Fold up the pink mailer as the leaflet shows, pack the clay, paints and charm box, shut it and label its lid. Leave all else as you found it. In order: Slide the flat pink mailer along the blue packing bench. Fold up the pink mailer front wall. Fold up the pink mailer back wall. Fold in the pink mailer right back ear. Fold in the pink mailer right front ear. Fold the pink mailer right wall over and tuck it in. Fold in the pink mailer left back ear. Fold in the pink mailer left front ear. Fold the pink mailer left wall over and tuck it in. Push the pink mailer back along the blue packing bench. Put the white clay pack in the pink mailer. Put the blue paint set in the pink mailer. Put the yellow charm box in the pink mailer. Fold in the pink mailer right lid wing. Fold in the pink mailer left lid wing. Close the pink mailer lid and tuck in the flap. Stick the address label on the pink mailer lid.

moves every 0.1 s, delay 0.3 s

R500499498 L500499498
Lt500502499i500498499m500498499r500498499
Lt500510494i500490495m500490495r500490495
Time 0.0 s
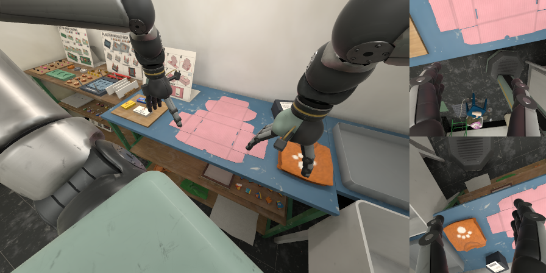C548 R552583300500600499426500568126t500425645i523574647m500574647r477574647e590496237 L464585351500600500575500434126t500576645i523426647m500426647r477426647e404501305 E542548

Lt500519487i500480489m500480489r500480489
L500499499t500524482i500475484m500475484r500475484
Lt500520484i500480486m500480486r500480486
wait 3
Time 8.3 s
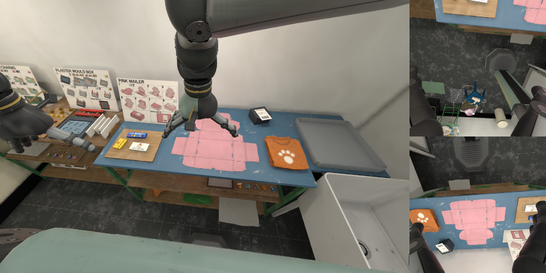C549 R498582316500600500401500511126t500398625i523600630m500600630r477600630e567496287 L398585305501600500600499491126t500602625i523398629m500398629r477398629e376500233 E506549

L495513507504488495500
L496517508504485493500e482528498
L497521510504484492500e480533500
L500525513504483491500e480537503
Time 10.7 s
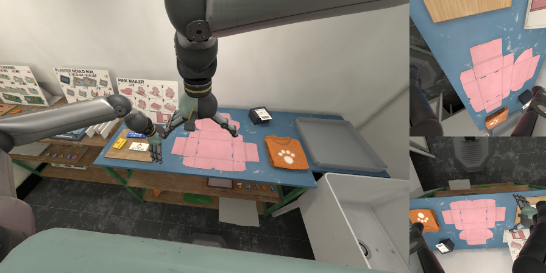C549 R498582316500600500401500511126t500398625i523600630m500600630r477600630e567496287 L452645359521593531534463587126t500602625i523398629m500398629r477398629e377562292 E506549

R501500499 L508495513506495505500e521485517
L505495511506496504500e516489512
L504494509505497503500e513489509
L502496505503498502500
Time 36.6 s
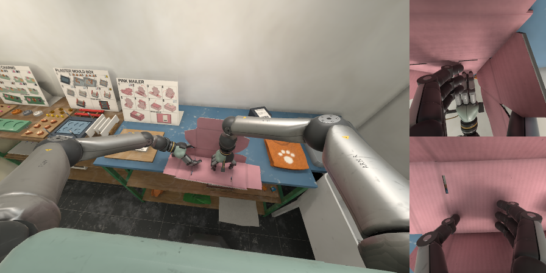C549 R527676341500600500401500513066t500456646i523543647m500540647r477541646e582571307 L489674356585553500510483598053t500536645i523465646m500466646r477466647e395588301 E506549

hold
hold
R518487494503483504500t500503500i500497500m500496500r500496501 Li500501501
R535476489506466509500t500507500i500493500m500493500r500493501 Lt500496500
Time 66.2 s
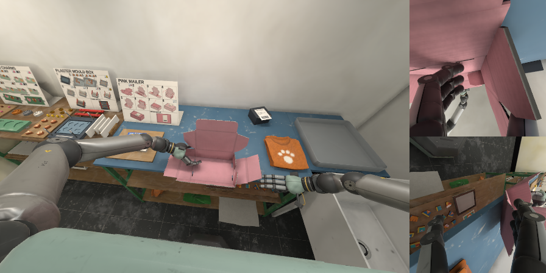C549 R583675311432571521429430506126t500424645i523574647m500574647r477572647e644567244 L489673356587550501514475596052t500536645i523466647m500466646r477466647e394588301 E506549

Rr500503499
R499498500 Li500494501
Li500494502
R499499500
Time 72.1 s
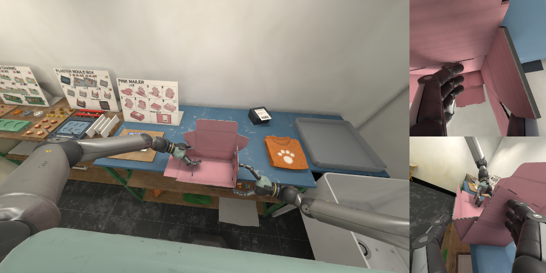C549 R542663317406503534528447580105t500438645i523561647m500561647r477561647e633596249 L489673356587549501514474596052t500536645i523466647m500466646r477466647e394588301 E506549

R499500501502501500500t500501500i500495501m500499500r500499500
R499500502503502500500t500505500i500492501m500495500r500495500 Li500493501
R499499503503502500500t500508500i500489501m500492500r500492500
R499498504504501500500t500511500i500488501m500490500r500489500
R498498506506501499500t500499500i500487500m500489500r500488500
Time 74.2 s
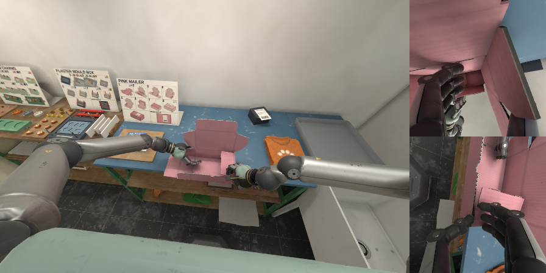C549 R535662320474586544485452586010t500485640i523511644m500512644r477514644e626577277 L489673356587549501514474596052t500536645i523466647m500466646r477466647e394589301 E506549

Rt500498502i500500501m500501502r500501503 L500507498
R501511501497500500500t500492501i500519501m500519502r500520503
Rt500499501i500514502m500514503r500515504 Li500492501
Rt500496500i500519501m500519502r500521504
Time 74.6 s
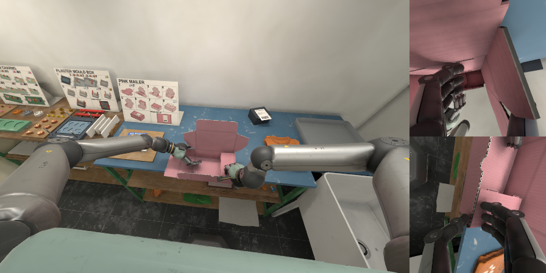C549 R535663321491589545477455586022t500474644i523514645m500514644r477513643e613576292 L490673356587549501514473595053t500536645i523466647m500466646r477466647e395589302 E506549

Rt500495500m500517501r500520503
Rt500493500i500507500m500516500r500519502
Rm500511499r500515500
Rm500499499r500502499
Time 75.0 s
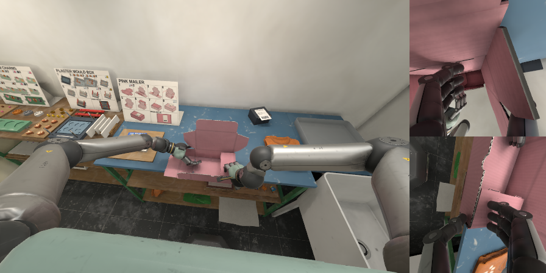C549 R535664321492589544477455586039t500471645i523528647m500528647r477525645e612576292 L489673356587549501514474596053t500536645i523466647m500466646r477466647e395589302 E506549

R500499499500500500500m500494500r500494500 L500499499500500500500
Rr500491500
Rm500496500 L501500499
Rm500498500 Lt500499500i500499500
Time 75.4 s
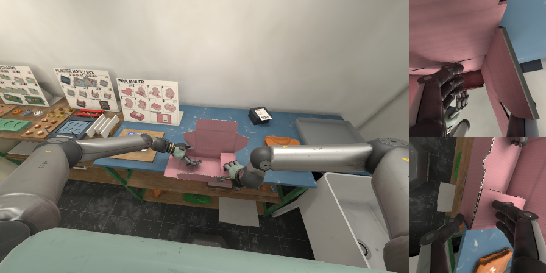C549 R535665321491590543477456587059t500465645i523534646m500541646r477544647e612576291 L489673356587549501514474596052t500536645i523465647m500466646r477466647e394589301 E506549

Li500501500
hold
R500502499499501500500 L500504498t500501500i500502499
R499503498498501500500 L500508497501499500500i500503499
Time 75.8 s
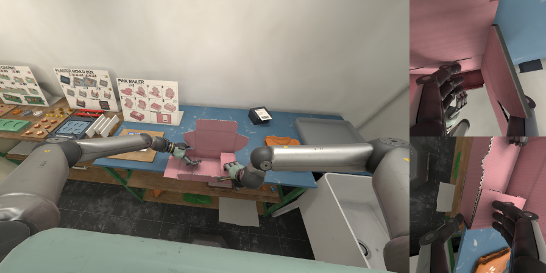C549 R535664321491590544476456586053t500464645i523535646m500535646r477535647e613576291 L489673356587549501514474596051t500535645i523461647m500466646r477466647e394588300 E506549

L500509497501499501500
Rm500499500 Li500503500
Ri500499500r500498500
Ri500498500m500498500r500497500 Lt500498500i500502501
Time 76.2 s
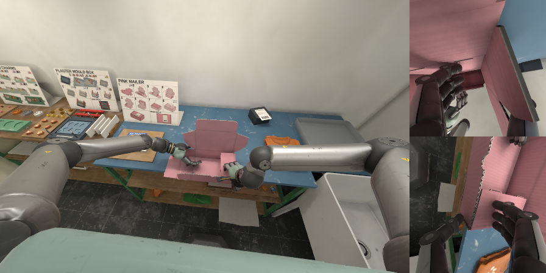C549 R535665321492590543478456587053t500464645i523535647m500535646r477536647e612576291 L490673355588548501513474596053t500537645i523463646m500466646r477466647e394589301 E506549

Rt500498500i500500501m500499500r500499500 Li500503501
R502499500491498493500t500497500i500501500m500501500 Li500503502
R505496502483495485500i500502500r500500499e463472532 Lt500497500
R509499504492491490500m500501500r500499500e486476515
R512505504509487502500r500501500e531503477 Lt500496500
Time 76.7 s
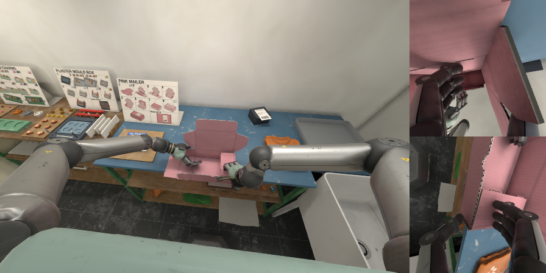C549 R535665321492590543478456587054t500464645i523535647m500536646r477536647e612576292 L490673356587549501513475596054t500537645i523464646m500466646r477466647e394589301 E506549

R515506506508474501500e542507469 Li500503501
R515502512496460491500e518491488
R507503519488452486500i500498500e495482507 Li500503501
R500507520485452487500e482483517 Lt500495499
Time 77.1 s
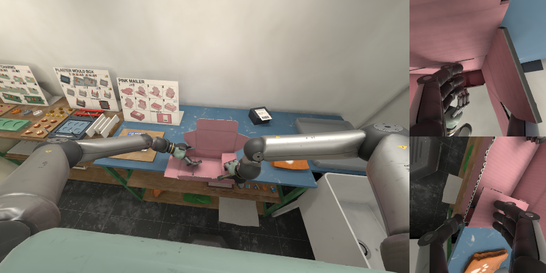C549 R539664322496593537462465586058t500461645i523538647m500537646r477536646e612571294 L491673355588548500513475596054t500537645i523465647m500466646r477466647e396589301 E506549

R499510519483453486500
R499511517482458486500m500499500
R499508511486472490500r500498501
hold
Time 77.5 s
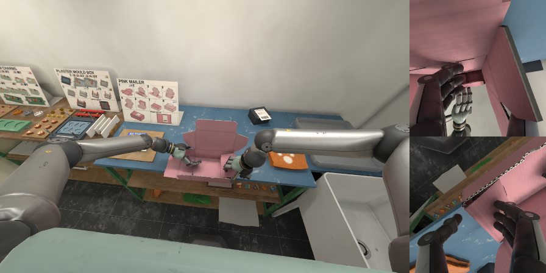C549 R541666328491597520414482547059t500461645i523537647m500538646r477538646e612566295 L489673356587549501513475596054t500537645i523465647m500466646r477466647e394589301 E506549

hold
Li500504500
R502501499t500501500
R504505499t500505500
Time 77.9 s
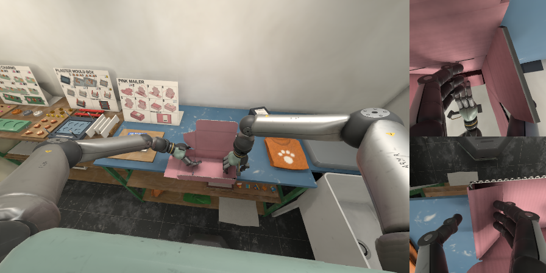C549 R541669333500600500400500509058t500461645i523537647m500537646r477537647e599563302 L490673355587549500514475596053t500536645i523465647m500466646r477466647e395589301 E506549

R507509499500499500500
R508511499t500505500
R507511499t500505500
R504509499503500503500t500505500
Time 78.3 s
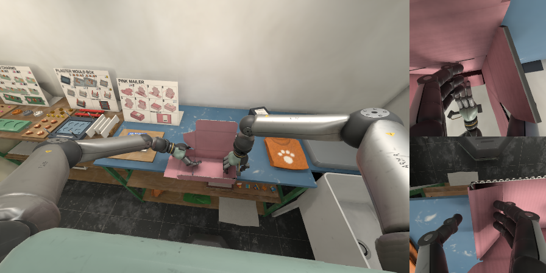C549 R541669333500600500400500510058t500462645i523537647m500537646r477537647e598563303 L490673355587549501513475596053t500536645i523465646m500466646r477466647e394589301 E506549

R503508499507500508500t500505500 Li500504501
R503506499509500511500t500505500 Lt500495500
R504506498509499511500t500505500
R503504498509499511500t500505500
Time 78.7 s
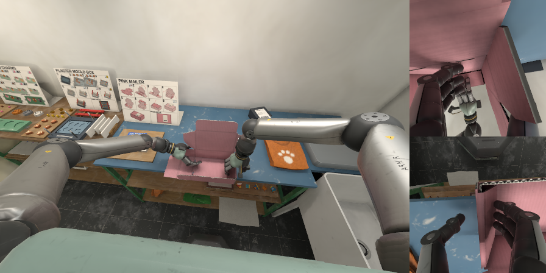C549 R543673332497600502400497508052t500467645i523537647m500537646r477537647e601566301 L490673355587549501513475596053t500536645i523465646m500466646r477466647e395589301 E506549

R502504499508499510500t500505500i500499500
R501502500505499506500t500505500i500499500
R501501499502500503500t500505500i500499500 Lt500496499
Rt500505500i500499500e500498500
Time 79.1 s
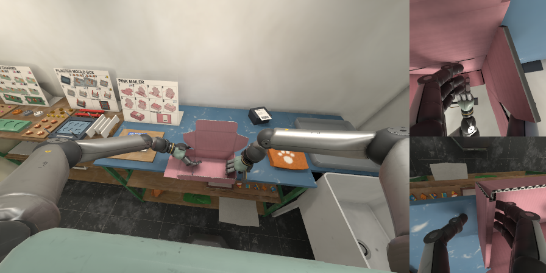C549 R543675332481597514402480506047t500472645i523538647m500537646r477537647e614569292 L489673355587549501513475596052t500536645i523465647m500466646r477466647e394589301 E506549

Rt500505500i500499500 Li500505500
Rt500505500i500499500
Rt500505500
Rt500505500i500499500
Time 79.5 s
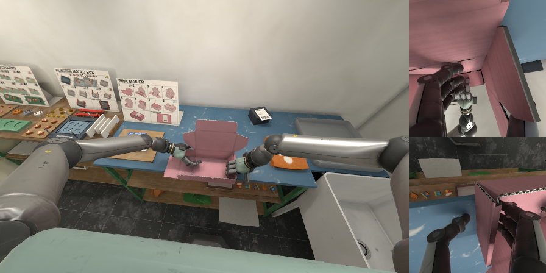C549 R543676332475595518403474504042t500477645i523539647m500537646r477537647e618570288 L489673355587549501513475596052t500536645i523465647m500466646r477466647e394589301 E506549

Rt500505500i500499500
Rt500505500m500499500
Rt500505500i500499500m500499500
Rt500505500m500499500
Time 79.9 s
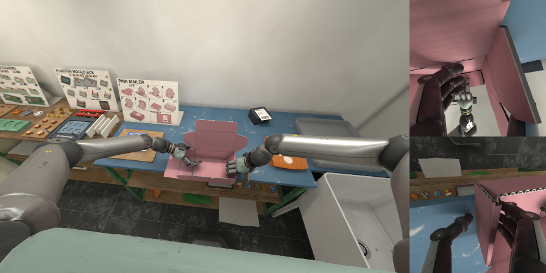C549 R543676332475595518404474504037t500483645i523539647m500538646r477537647e618570288 L490673355587549501513475596052t500536645i523466646m500466646r477466647e394589301 E506549

Rt500505500m500499500
Rt500505500i500499500m500499500 Li500504501
Rt500505500m500499500
Rt500504498i500497500m500497500r500496499
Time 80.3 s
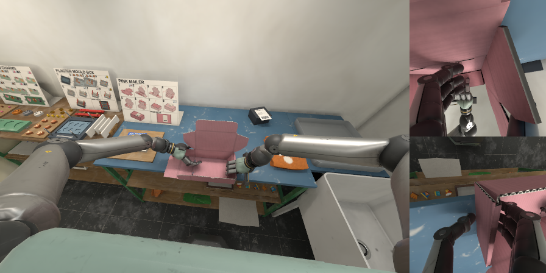C549 R543676332475595518404474504032t500488645i523539647m500538647r477537647e618570288 L490673355587549501513475596052t500536645i523466646m500466646r477466647e394589301 E506549

Rt500514492i500490499m500491499r500490498
Rt500524484i500483497m500483497r500483496
Rt500527481i500481496m500481496r500482496
Rt500523484i500486497m500485497
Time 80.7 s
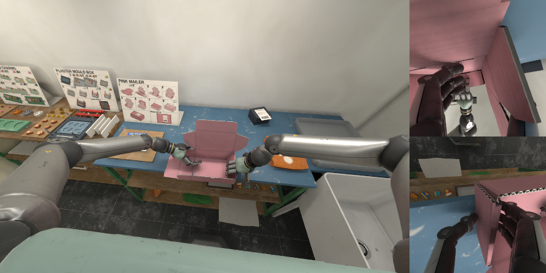C549 R543676332475595518404474504027t500492645i523539647m500538647r477536647e618570288 L490673355587549501513475596052t500536645i523466647m500466646r477466647e394589301 E506549

Rt500525484i500484497m500484497r500484497
R499497500
R499496500m500485497
Rt500526483i500487497r500486497
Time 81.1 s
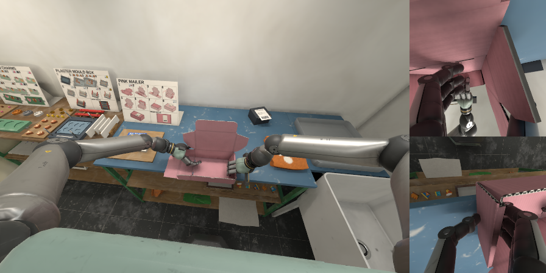C549 R544676332476595518403474504015t500498642i523532646m500531646r477530645e618570288 L489673355587549501513475596052t500536645i523466647m500466646r477466647e394589301 E506549

hold
Rt500526483i500488498m500486497r500486497
hold
hold
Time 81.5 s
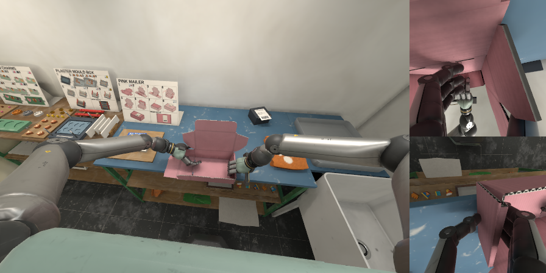C549 R544676332475595518403474504010t500499642i523528645m500527646r477526645e618570288 L489673355587549501513475596052t500536645i523466647m500466646r477466647e394589301 E506549

Rt500527482i500489498m500487497r500486497 Lt500497500
Li500503500
R496498501i500490498m500488497 L499503499t500501500i500499500m500496500r500496500
R493498501t500526482i500490497m500488496r500487496 L499497499t500505500i500493501m500493500r500493500
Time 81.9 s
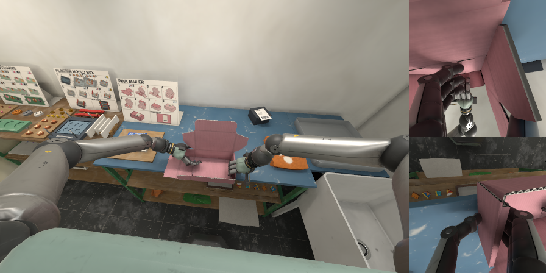C549 R544676332476595518403475504006t500501642i523525645m500524645r477524645e618570288 L489673355587549501513475596052t500536645i523466647m500466646r477466647e394589301 E506549

R493498501501500500500i500489497m500487496r500486496 L489488498t500510500i500487501m500489500r500490500
R494498500 L474479497t500516499i500481500m500488500r500488500
R497499499 L463475497t500520499i500480499m500488500r500488500
L460475497t500523498i500486499m500488500r500488500
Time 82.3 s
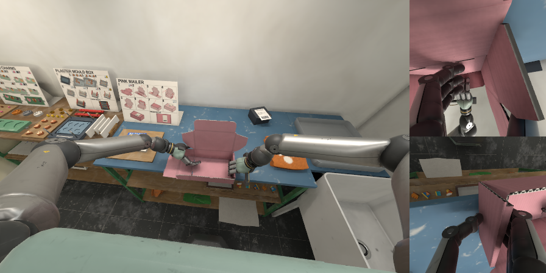C549 R543676332476595518403474504003t500503642i523524646m500524646r477523646e618569288 L488673355587550501513475596056t500537645i523467646m500463646r477463647e393588300 E506549

Rt500523483i500488496m500485495r500484495 L470476490t500519498i500491500m500490500r500490500
L484478480t500506500i500496500m500493500
L504479472502503502500t500498501
R500499499 L523482467504506505500
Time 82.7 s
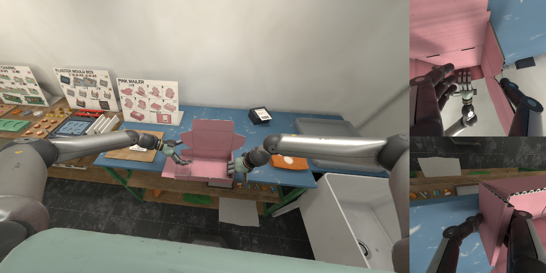C549 R542676332476595519403475504003t500503642i523525646m500524646r477524646e617570288 L475663354587549502513473596088t500555645i523446647m500450647r477450647e383580294 E506549

L539486474508509509500t500495501
Ri500491498m500486496r500482495 L549490484511513514500t500495501
L555493493514517518500r500499500e539487544
L558496497515519520500e553483551
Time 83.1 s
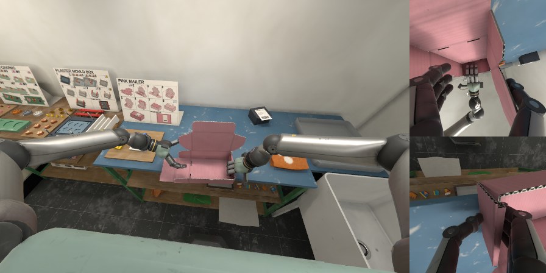C549 R542676332476595519403475504003t500503642i523522645m500524645r477526646e617570288 L475655344585552500517471594101t500562644i523443647m500443647r477444647e376574288 E506549

Rt500526481i500494499m500488497 L559497497515518520500t500496501e564481552
Ri500494498m500490497r500488496 L558504492513518519500
Rt500531477i500490497m500490497r500490497 L557515488509517518500t500486503
L553532484505515516500t500483504
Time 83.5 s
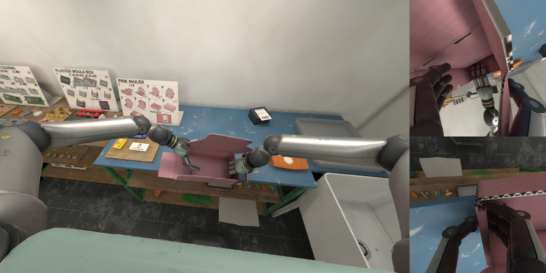C549 R543677331477595518403475504003t500500644i523521645m500521645r477521645e618570288 L496651342570571496544461581104t500564644i523443647m500443647r477443647e389569303 E506549

R500500501500500500500t500534475m500493498 L495504501499499500500t500482505i500493500
Lt500481505i500493499
Rt500532477m500491497r500492497 Lt500483504
Ri500488497m500489497r500490497 Lt500487502i500500499
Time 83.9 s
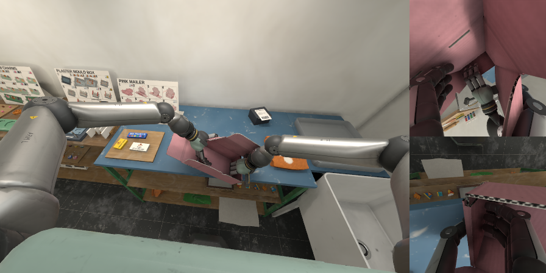C549 R545677331477596518403476505004t500495646i523520644m500517644r477514643e618570289 L510645345561579501557455569107t500567642i523448647m500443647r477443647e402563314 E506549

Li500501500
hold
Lt500488501
L498505498497500503500
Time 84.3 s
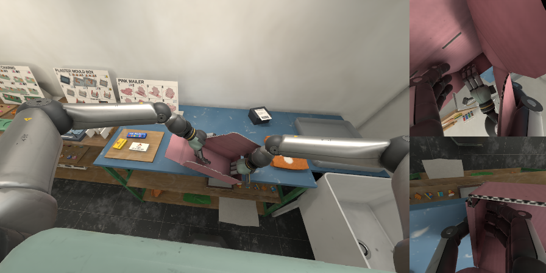C549 R545677331478596518403476505004t500498645i523522644m500520644r477517644e618570287 L509644346563578503554453570098t500559646i523441646m500443647r477443647e400563312 E506549

R499500500 L490501502495496503500
R500500499500500498500 L480500507494492502500
R499499499500500496500t500530479r500488496 L472504510492488500500t500490500
R499499499500501495500t500529479m500487496r500486495 L468511510491486497500t500496499
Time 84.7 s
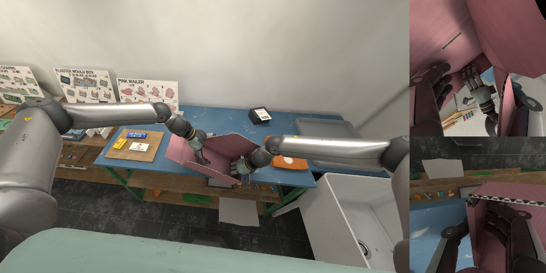C549 R545677331477596518403476505004t500498645i523522644m500520644r477517644e618570287 L508644346562578503554454570098t500558646i523442646m500443647r477443647e400563312 E506549

R499500499500502494500 L465519509490486493500t500507499
R498500498499502493500t500527480 L466526508490486491500t500510499
R498500499499502493500 L468532506489487489500t500510499
R499500499500502493500t500525482i500487496m500485495r500483494 L473534505489489488500e491521487
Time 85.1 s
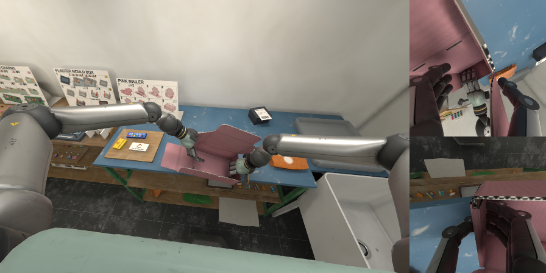C549 R544676331481596518402479506003t500500644i523522645m500521645r477520645e616569289 L497646350563578504541462583087t500548646i523442646m500443647r477443647e392565307 E506549

R499500499500502493500 L478536504490491488500e498522492
R499500499500502494500 L485533503491493489500e503525494
R499500499500502496500t500524484 L490529501493495491500
R500500499500501497500 L494519501496497494500
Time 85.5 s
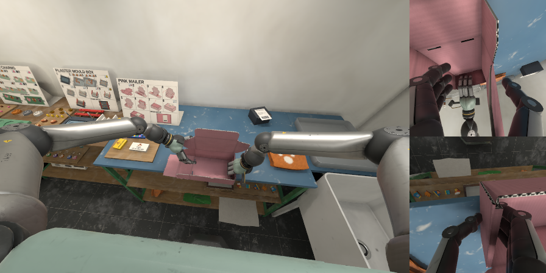C549 R544676331491598518401489508003t500502643i523523645m500522645r477522645e611569294 L484659353574568505519472594096t500557645i523442646m500443647r477443647e385574299 E506549

R500500499 L498508500
hold
L501499499500500500500
hold
